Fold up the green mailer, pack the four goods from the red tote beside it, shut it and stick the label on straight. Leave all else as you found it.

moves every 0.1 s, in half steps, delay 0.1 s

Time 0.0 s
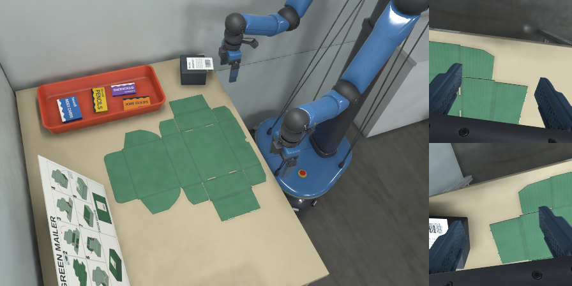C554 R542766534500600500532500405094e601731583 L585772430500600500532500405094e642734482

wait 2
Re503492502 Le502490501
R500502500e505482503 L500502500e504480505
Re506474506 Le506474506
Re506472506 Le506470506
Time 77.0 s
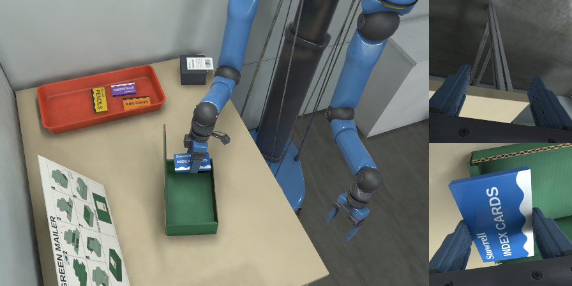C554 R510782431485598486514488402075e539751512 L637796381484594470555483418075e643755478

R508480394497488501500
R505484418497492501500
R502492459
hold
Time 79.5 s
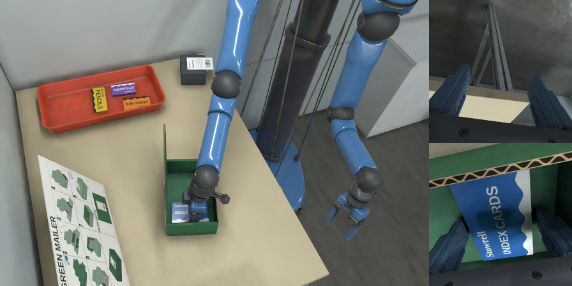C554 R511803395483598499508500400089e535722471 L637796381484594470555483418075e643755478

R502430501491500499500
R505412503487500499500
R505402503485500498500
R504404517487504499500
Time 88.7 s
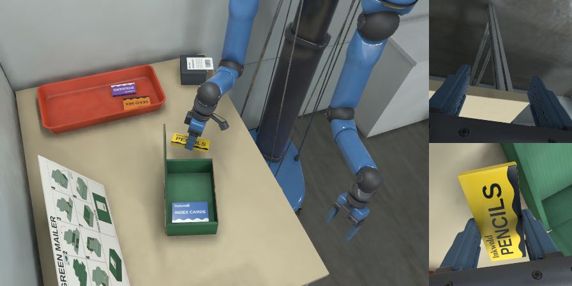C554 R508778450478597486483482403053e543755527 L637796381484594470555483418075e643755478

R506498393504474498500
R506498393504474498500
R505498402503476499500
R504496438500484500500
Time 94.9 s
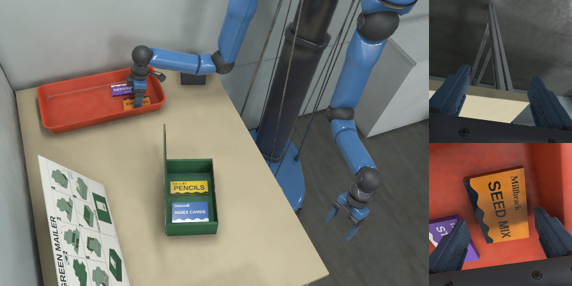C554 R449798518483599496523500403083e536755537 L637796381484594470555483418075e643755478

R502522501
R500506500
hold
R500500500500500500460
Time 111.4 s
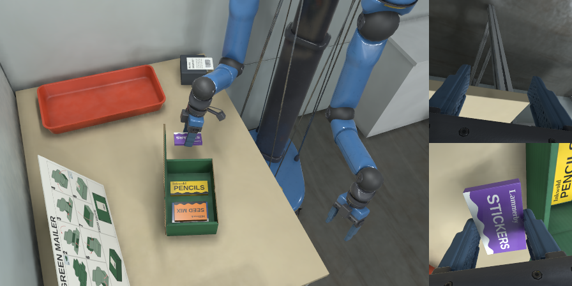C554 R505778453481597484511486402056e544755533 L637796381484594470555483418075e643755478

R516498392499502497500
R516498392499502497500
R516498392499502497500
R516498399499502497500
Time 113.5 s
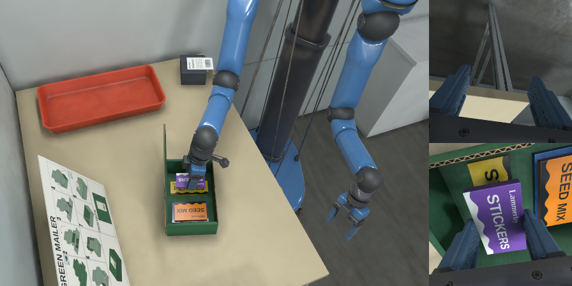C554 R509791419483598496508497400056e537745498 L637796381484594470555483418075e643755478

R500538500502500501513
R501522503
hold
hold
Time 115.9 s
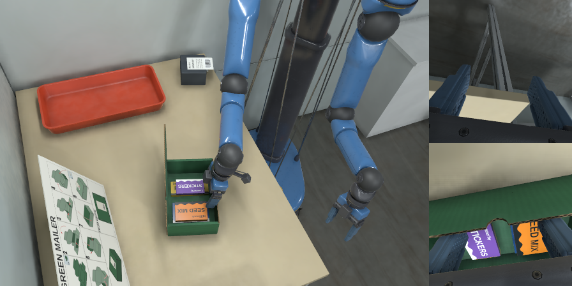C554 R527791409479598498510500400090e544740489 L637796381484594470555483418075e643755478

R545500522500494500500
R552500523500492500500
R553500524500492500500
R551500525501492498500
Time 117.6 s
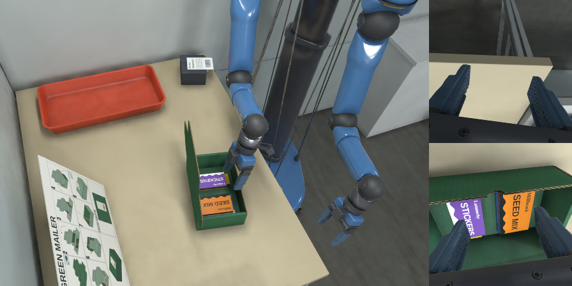C554 R545778417480594473537482409084e550749507 L623789374466591478529488405075e643752465

R508492498487466506500 L445470475499536513500
R510492499487466506500 L445470475499534513500
R510494499488466504494 L448468474501534513500
R510496499488466504500 L448468474501536513500
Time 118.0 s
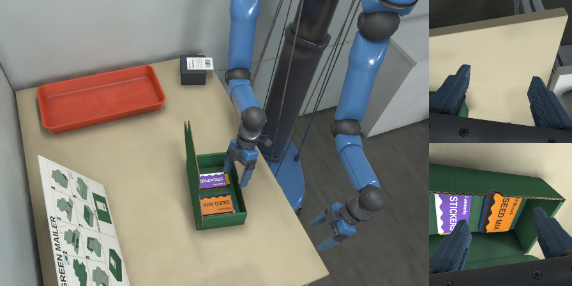C554 R547776416485590460560476424080e550752514 L611783369453587489503489401075e641748453

R510496499487466506497 L448470474500536512500
R510496499487466506500 L449470475500534512500
R510494499488466504497 L449470475500534512500
R512496500488466504500 L449470475499534513500
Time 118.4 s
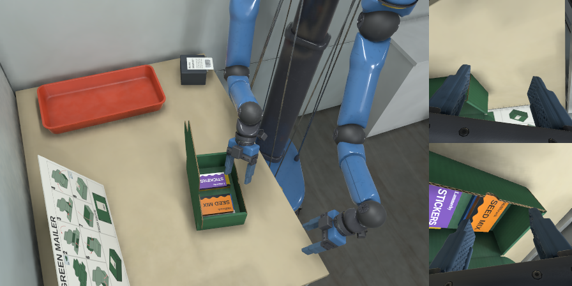C554 R549776416493585448579473445071e549754521 L599776363444583504477489403075e639740440

R512496500487466506497 L453470477500532512500
R512496500489466507500 L473480487500520507500
R511496502490466505497
R512496503488466504500 L500500500
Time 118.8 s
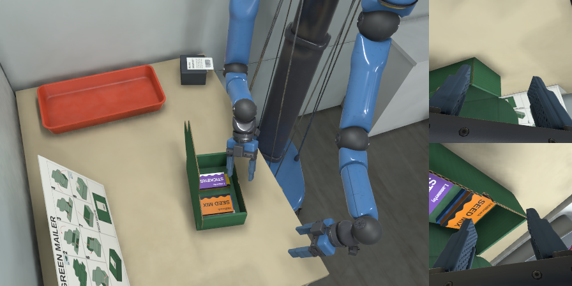C554 R552775416504580441591473469065e548754526 L590770359440578517458486410075e635731428

R513494501487466506497
R512494503487466506500
R512496503488466504497
R511496502488466504500
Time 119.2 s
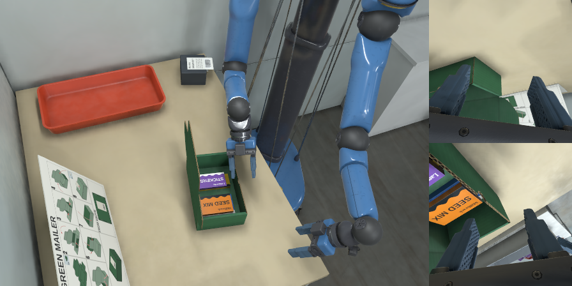C554 R554774416517575436597475497059e547755529 L590770359440578516458486410075e635731428

R512496503487466506497
R512496503487466506500
R512496503490466505496
R512496503490466505500
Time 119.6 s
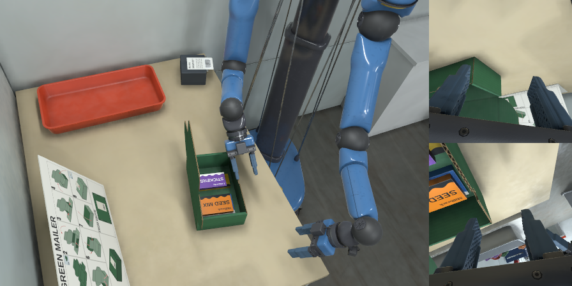C554 R557773417531570436595480524053e547755531 L590771358440578516458486410075e635731428

R514496504488466504497
R511496505487466506500
R511496505487466506497
R513496506488466504500
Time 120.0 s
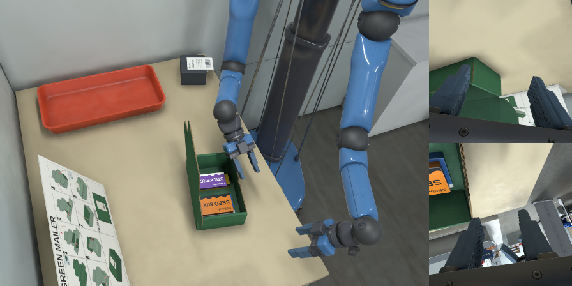C554 R560772417544566439586488549046e546755529 L590771358440578516458486410075e635731428

R512496507490466505497
R511496505489466507500
R511496505487466506497
R512496507488466504500
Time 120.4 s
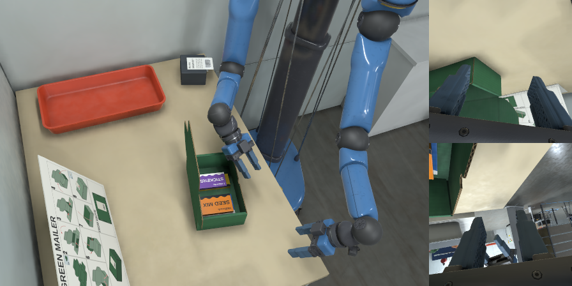C554 R562772418556563447571497571040e545754526 L590771359440578516458486410075e635731428

R512496507490466505497
R510496506489466507500
R509498508490468505500
R505498503493480503500
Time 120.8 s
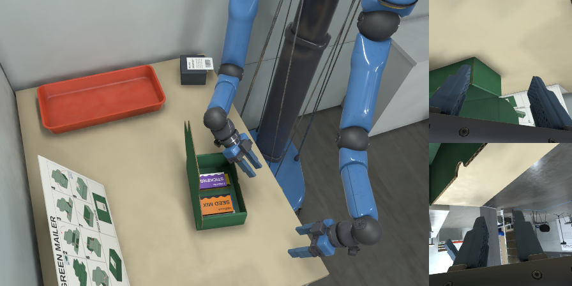C554 R565771420566562457550507586034e543754521 L590771358440578516458486410075e635731428

hold
hold
hold
hold
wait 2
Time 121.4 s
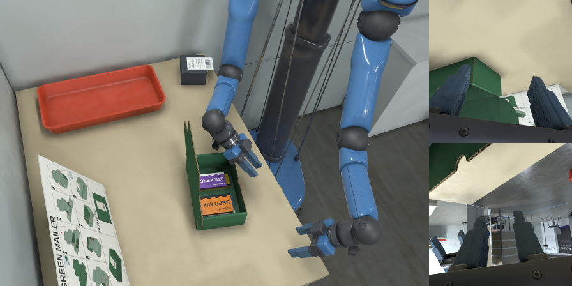C554 R566771420569562461542510590034e543753519 L590771358440578516458486410075e635731428

hold
B500501498
B500506494
B499512487
R503500499 L502500497 B499518480
R504500500500500500500 B499524474
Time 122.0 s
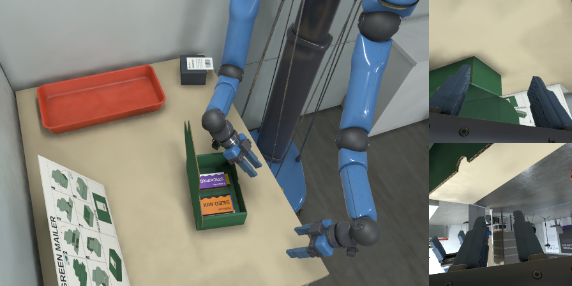C554 R565771420568561459545510589034e546753519 L587770358440578518455486412075e635731425

L503500499 B499530467
B499535461
B499539456
B499544451
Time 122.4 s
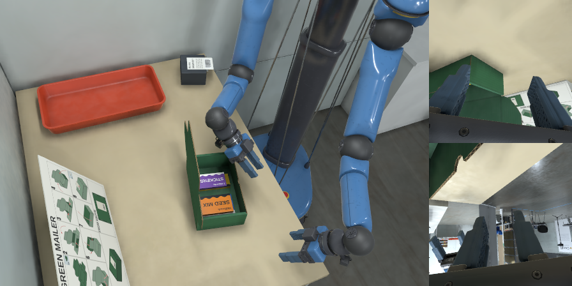C554 R566771419564561453553510584034e555753520 L583771354442578523448486416075e636731418

R501500498 B500548446
B500552442
B500555439
B500557436
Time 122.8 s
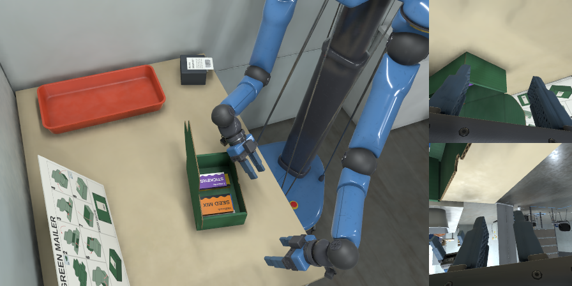C554 R566771417555561443565510575034e571753518 L572770350447578532435486425075e635731404

B500558435
B500559434
B500559433
B500559434
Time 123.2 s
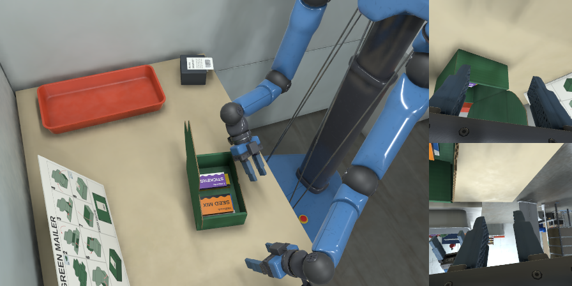C554 R566771413543561434579510561034e591753512 L559770347454578542421486440075e631731388

B500558435
B500557437
B499554439
B499551442
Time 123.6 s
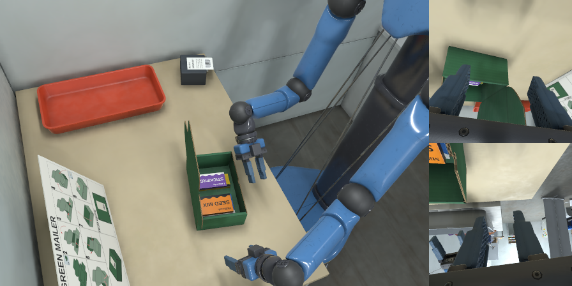C554 R565771410527561426590510542034e614753499 L544771347465578551410486459075e622731370

B500547447
B500544451
B499539456
B499534462
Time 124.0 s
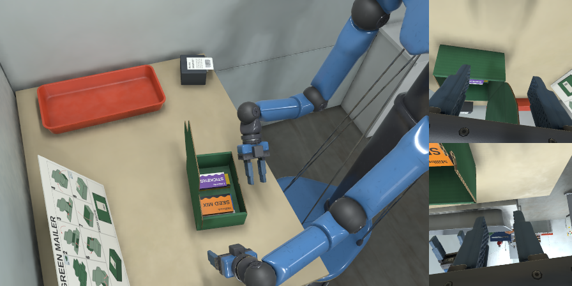C554 R564771408516561423595510528034e623753491 L534771349472578556405486472075e616731362

B499529468
B499524474
B499517480
B499511487
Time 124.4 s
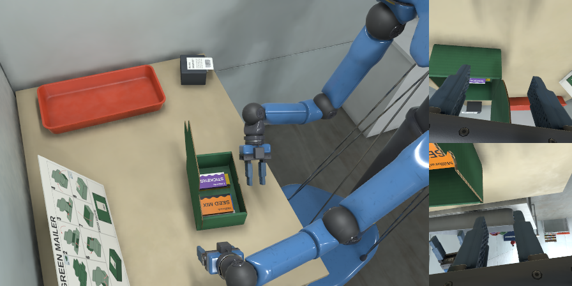C554 R564771407509561422598510518034e630753483 L527771351478578559403486482075e610731355

hold
hold
hold
hold
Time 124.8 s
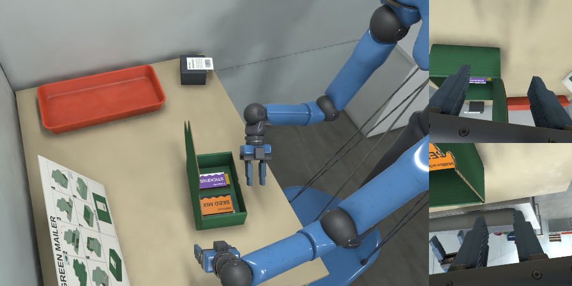C554 R563771407507561421598510516034e632753482 L526771352479578559402486484075e609731354

hold
hold
R470482526 L469476504
R438464553 L437452510500498500500
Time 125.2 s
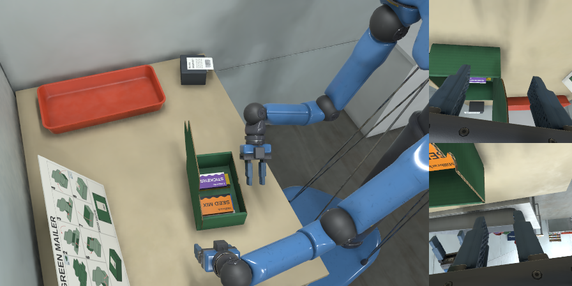C554 R563771407507561421598510516034e632753482 L526771352479578559402486484075e609731354

R425458566 L422442515
R425460566 L429450512500496500500
R427458563500498500500 L456468505
R428456561 L488488500
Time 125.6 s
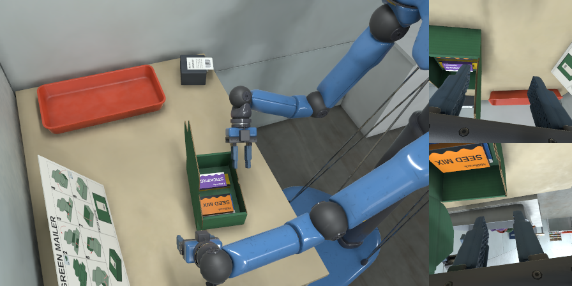C554 R549763420507561421598510516034e620749483 L511760355479578559402486483075e597718353

R429454559
R428454558501500503500
R427452556
R425448552500500504500 L499500502
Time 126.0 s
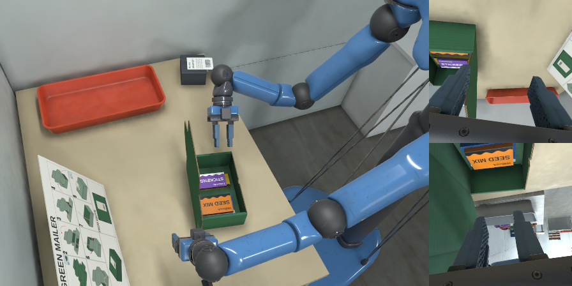C554 R533753433507561421598511517034e604742486 L510758355478578559403486482075e596716352

R422444541498498506500
R420448525498498506500
R421474505500500500500
R421506490503500492500
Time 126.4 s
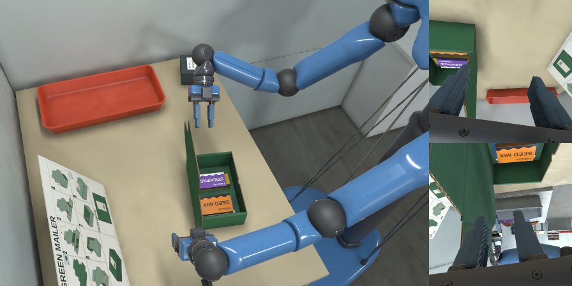C554 R516741443506560421597514518034e589730490 L509759355478578559403486482075e596716352

R442514487
R475508494
R497504498503502499500
R503500499
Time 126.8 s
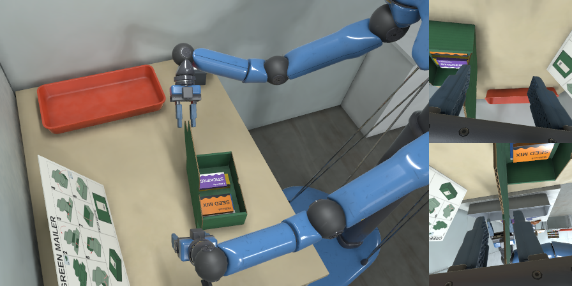C554 R504743441509561421598510519034e578718489 L509759355478578559403486482075e596716352

hold
hold
hold
R500502500
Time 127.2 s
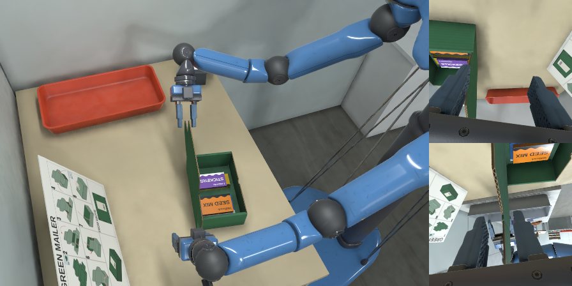C554 R504743441509562422598510518034e578718489 L510758355478578559403486482075e596716352

hold
hold
R502500497500500500492
R506514483500500496500
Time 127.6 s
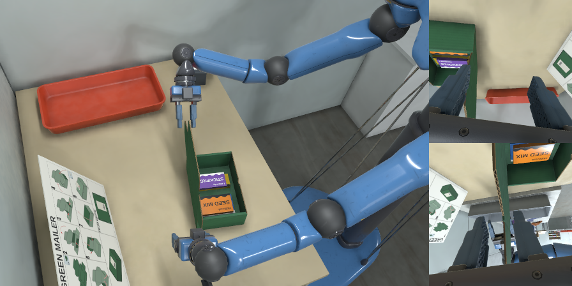C554 R504743441509562422598510518034e578718489 L509759355478578559403486482075e596716352

R511528467502500489484
R516532460502500485500
R515530462503500488500
R509520478503500492500
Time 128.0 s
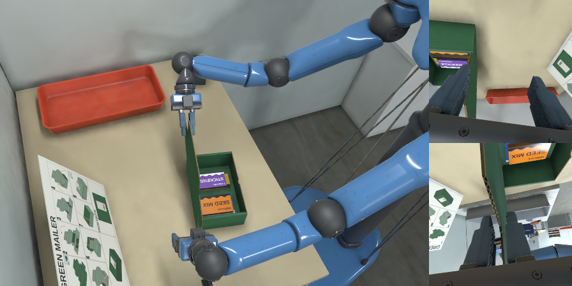C554 R506748435513561422598503518018e578718486 L509759355478578559403486482075e596716352

hold
R500498500
R500498500500500500482
hold
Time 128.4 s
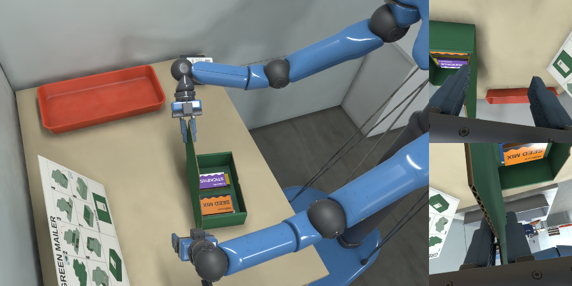C554 R507750432515562423598499518018e578717484 L510759355478578559403486482075e596716352

hold
hold
hold
hold
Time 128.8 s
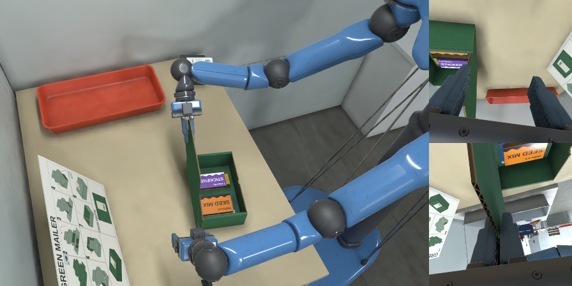C554 R507750432515562423598499518007e578717484 L509759355478578559403486482075e596716352

R503500502498500503500 L501498503
R517500503496500514500 L500498514
R531502508494500525500 L501500529
R526502507495500518500 L501500536
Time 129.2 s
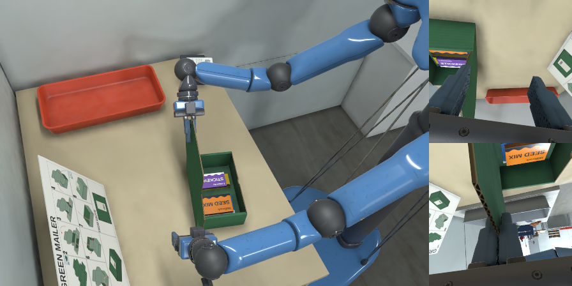C554 R509750433511562422598506518006e581721484 L509759357478578559403486482075e596717353

R512500503 L505498536
L521500527
L538506522
L544506521
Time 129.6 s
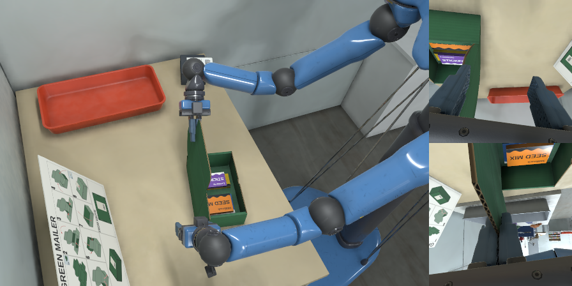C554 R511751433507561421598512518006e586727485 L513759364478578558403486482075e599722357

R501500498499500502500 L539506527
L532506535
L526506540
L518504542
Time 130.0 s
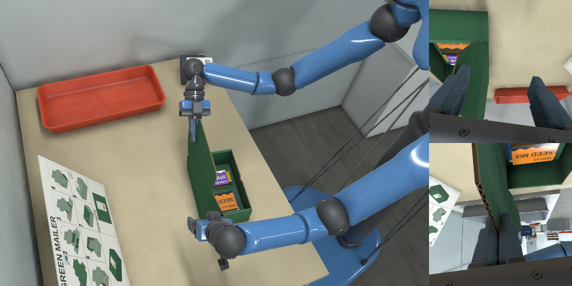C554 R512751433508561421597513519006e586727485 L521760369478578558403486482075e606731361

L513504544
L505502544
L501500543503500499495
L492498540513502501500
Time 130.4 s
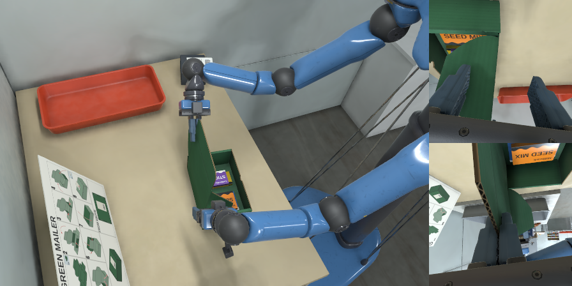C554 R511750433508561421597512519006e586727485 L523760378478578559403486482075e610735366

L488496535524506503481
L488496530528508504500
L488496530531510503471
L486496529531510503500
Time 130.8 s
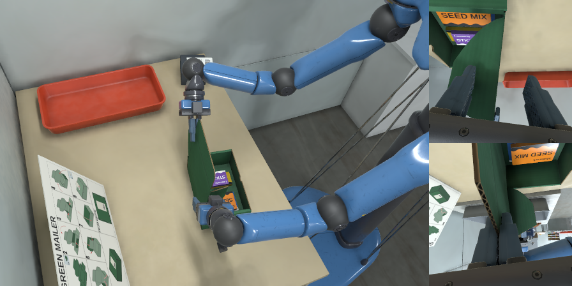C554 R511750433507561421598512518006e586727485 L521760385481567572402488485055e608735366

R501500498 L487494527528508504500
L494494517517504503500
L498498506
hold
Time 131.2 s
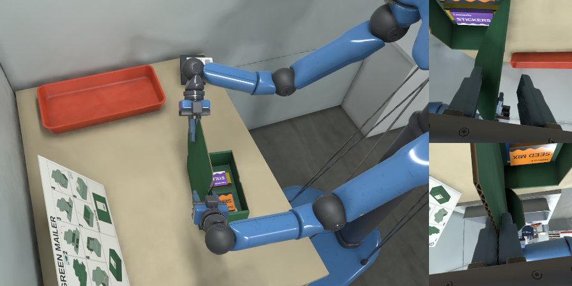C554 R511751433507561421598512518006e586727485 L519759390484554583401488489046e605731365

L500500500500498500460
L500500500500498500460
L500500500500500500460
L500500500500500500500
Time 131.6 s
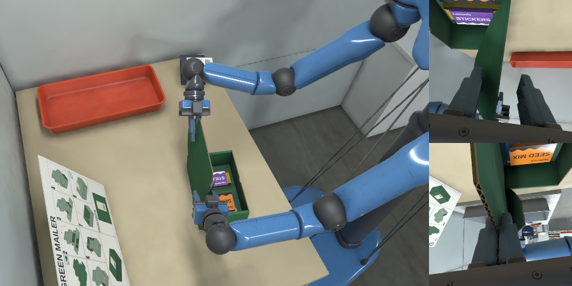C554 R511751433507561421598512518006e586727485 L520759390484553583401488488042e606732365

L498498499500498500465
L500498500
L502500501500500500500
hold
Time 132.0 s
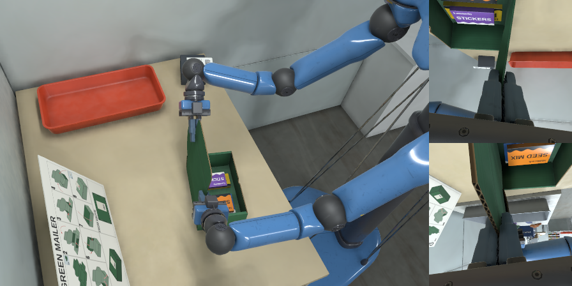C554 R511751433507561421597513518006e586727485 L519759390483553583401488488007e606732365

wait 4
L501500503
hold
hold
R500498500500500500510
hold
L501502503
hold
hold
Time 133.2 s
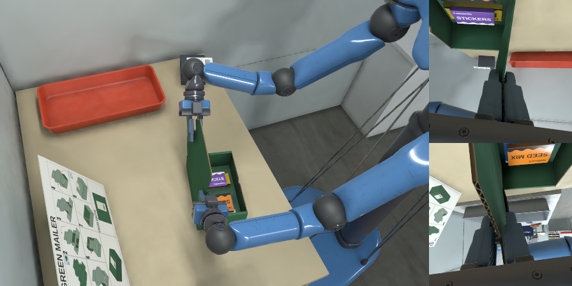C554 R511750433507561421597512518016e586727485 L519759390483553583401488488007e605732365

hold
R498494511
R496474536
R487460554500500500493
R468470551502500501500
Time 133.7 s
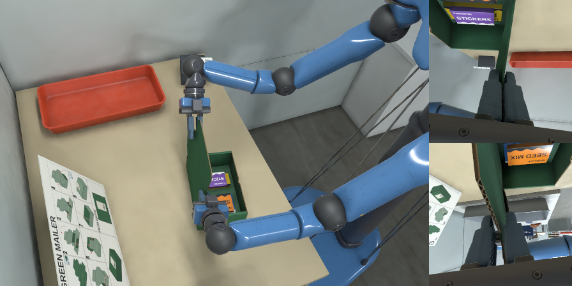C554 R511748436507561421597513518016e586727487 L519759390483553583401488488007e606732365

R453494541503500502490
R454526542506500502500
R465556549506502502500
R474572557507502504495
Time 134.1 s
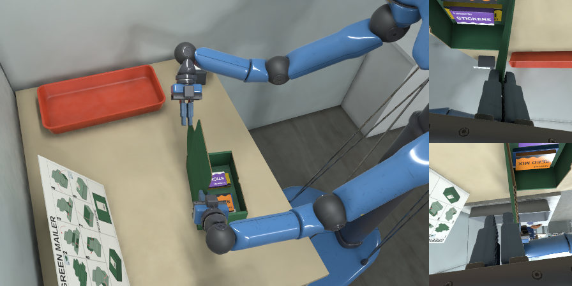C554 R503747447507563423597513519003e578718491 L519759390483553583401488488007e606732365

R484570556507502504500
R493540533
hold
hold
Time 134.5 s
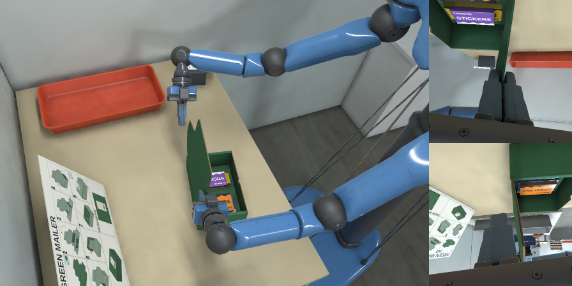C554 R499760457505566425597514519000e576714495 L519759390483553583401488488007e606732365

hold
hold
R510502495
R523504493500498500500
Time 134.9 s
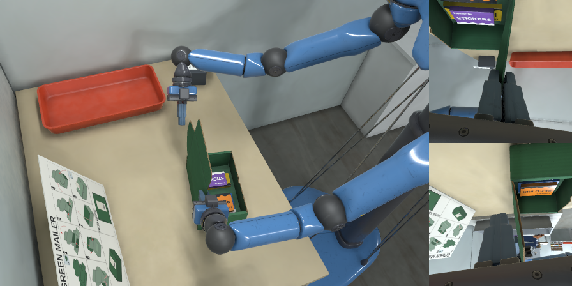C554 R499760457505566425597514518000e576715495 L519759390483553583401488488007e605732365

R535506496
R543504499
R547506497
R544506490
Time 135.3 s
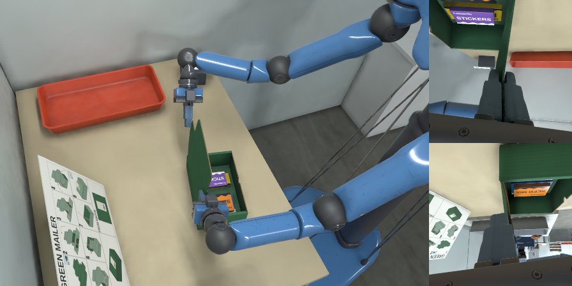C554 R506761456505566425597514519000e583724495 L519759390483553583401488488007e605732365

R542506482
R540506474
R536504466
R529504462
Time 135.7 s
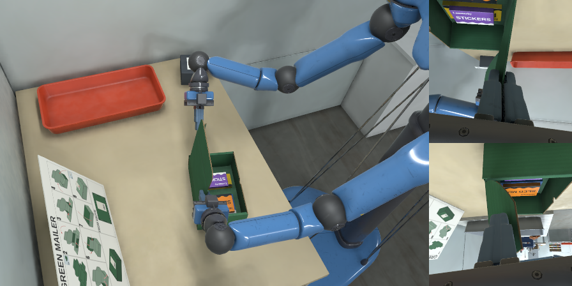C554 R515762453505566425597514519000e592733493 L520759390484553583401488489007e605731365

R522502462
R516502463 L501502503499498502500
R519508470498500506500 L510504504497498512500
R526516478498500515500 L520506506496500526500
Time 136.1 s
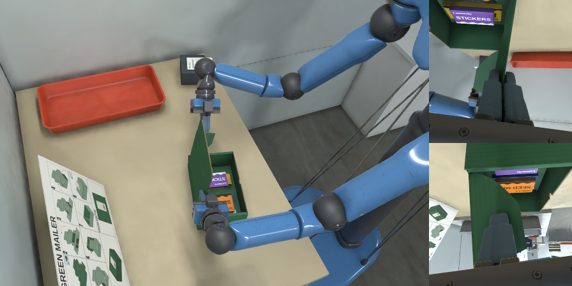C554 R520762446505566425597514519000e596737490 L520759390484553583401488489007e606732365

R529522492495500518500 L526508507493500533500
R526524500495498518500 L530510509492498535500
R522528502495498518500 L530512509494498536500
R519530503494500520500 L527514510493500538500
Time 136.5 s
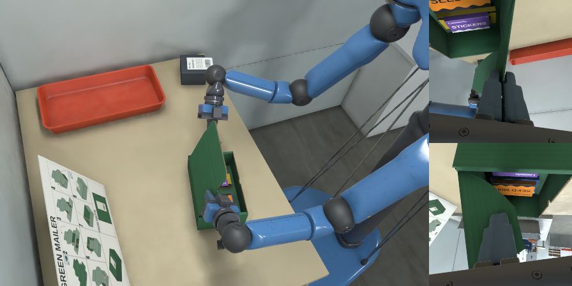C554 R526766443497565424595526519000e606743489 L525760391472552581407466490007e617741368

R518532505494500520500 L525516509493500538500
R517534503497500519500 L525518509494500536500
R512536503497500519500 L523520508494500536500
R508532505497502517500 L522522509492500535500
